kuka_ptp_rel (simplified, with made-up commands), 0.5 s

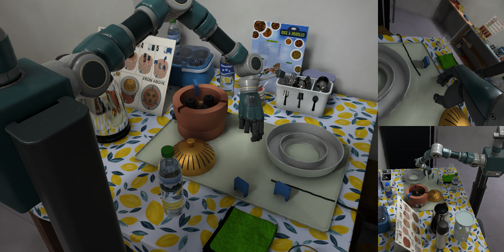R joints -21 107 -103 78 6 56 -57, -156 -599 152, 0 1 -100, -66 76 0, 27, tips 15 26 124, 24 68 125, 7 68 125, -10 41 66, -21 39 59. Torso joints 809. Base. Camera -560 183 845, 53 -60 -60, -77 -63 -4

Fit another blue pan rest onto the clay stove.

PTP_REL {A1 -14.98, A2 -27.39, A3 -17.98, A4 -22.82, A5 43.83, A6 27.23, A7 -3.09}
GRIP(26.9)
